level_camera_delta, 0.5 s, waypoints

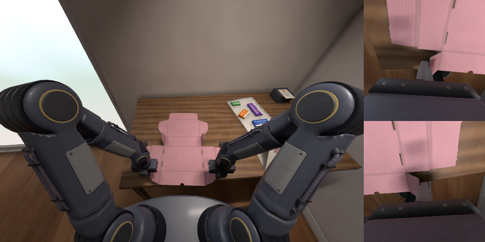R 179 687 236, 1 100 0, 100 -1 -1, 0. L -170 686 242, -1 100 0, 100 1 -1, 0. Base. Head 0 49. Camera 742, 0 76 65, 100 0 0

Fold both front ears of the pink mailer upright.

R430490500501500501500 L570490500500498499500 B500500500 E500500
